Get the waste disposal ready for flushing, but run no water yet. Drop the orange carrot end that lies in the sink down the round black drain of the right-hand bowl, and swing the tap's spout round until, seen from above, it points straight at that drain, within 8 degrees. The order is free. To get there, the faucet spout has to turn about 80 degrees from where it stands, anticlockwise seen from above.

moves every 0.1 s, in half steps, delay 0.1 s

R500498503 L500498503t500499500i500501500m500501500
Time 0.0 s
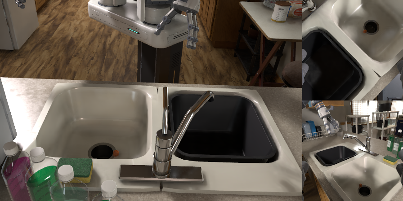C536 R400586527578509439438498421126t500425646i512574647m488574647e370583581 L523596473470590468432503573126t500575645i512426647m488426647e535552514

L493508501t500491500i500509500m500509500
L482526496500498497500t500488500i500512500m500512500
L467550493500494497500t500489500i500511500m500511500
L454570493502494496500t500491500i500511500m500511500
L447582490502492496500t500493500i500511500m500511500
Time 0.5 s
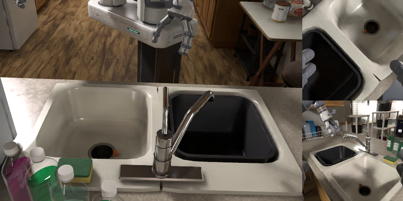C536 R400586527578509439438498421126t500425646i512574647m488574647e370583581 L518604472472591468430504571108t500563646i512438647m488438647e531557514

L444586490502492496500t500494500i500511500m500511500
L444586490501492494500t500494500i500511500m500511500
L446586489501492494500t500494500i500511500m500511500
L446588486501492494500t500493500i500511500m500511500
L446588486502492496500t500492500i500512500m500512500
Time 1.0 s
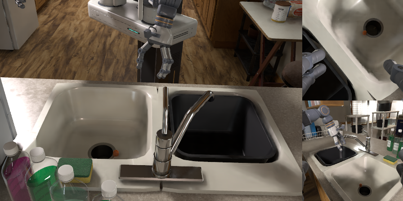C536 R400586527578509439438498421126t500425646i512574647m488574647e370583581 L504627469479592468426506567082t500554646i512454647m488454647e517574513

L447586488502492496500t500491500i500505500m500505500
L447586488502492496500t500491500i500505500m500505500
L447588488501492494500t500491500
L446588489499490496500t500492500
L449588489500492497500t500494499i500508499m500508499
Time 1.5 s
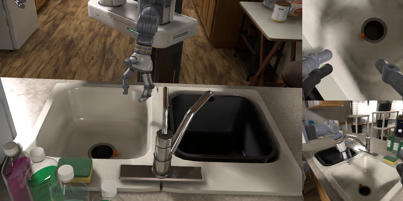C536 R400586527578509439438498421126t500425646i512574647m488574647e370583581 L490650465486594468421508561061t500541646i512463647m488463647e504592510

L450590488502492496500t500497500i500501500m500501500
L453592485502494496500t500492498i500506499m500506499
L458592485500494497500t500499500i500497500m500497500
L467592483500496497500
L474590482500496497500
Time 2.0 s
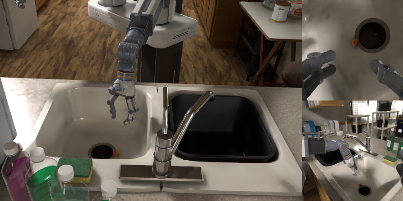C536 R400586527578509439438498421126t500425646i512574647m488574647e370583581 L478675461491594469418510556050t500534645i512467646m488467646e491610505

L484574482t500502500
L490554487
L497530492
hold
hold
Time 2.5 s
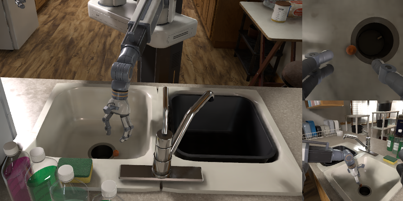C536 R400586527578509439438498421126t500425646i512574647m488574647e370583581 L475690457492595469417511555055t500537645i512464646m488464646e486625500

hold
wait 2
L501494502
hold
hold
L501496502
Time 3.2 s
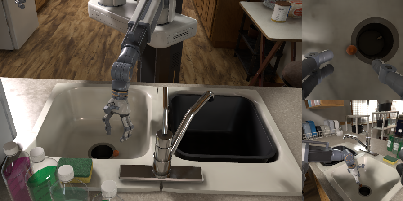C536 R400586527578509439438498421126t500425646i512574647m488574647e370583581 L475690457492595469417511555055t500537645i512464646m488464646e486625500

hold
L502500499t500495500i500505500m500505500
L498516491t500497500i500502500m500502500
L497534482t500494499i500505499m500505499
L496546478t500499500i500501500m500501500
L498550481t500497500i500503500m500503500
L499544488t500497501i500503501m500503501
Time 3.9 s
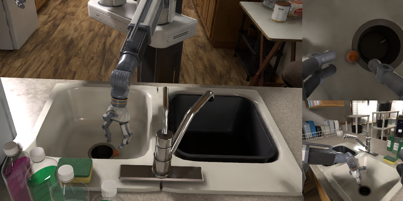C536 R400586527578509439438498421126t500425646i512574647m488574647e370583581 L474697453492595469417511555047t500532645i512468646m488468646e486630496

L499538496t500496500i500504500m500504500
L499526498t500495500i500505500m500505500
L501518502t500495500i500505500m500505500
L501508502t500495500i500505500m500505500
Lt500495500i500505500m500505500
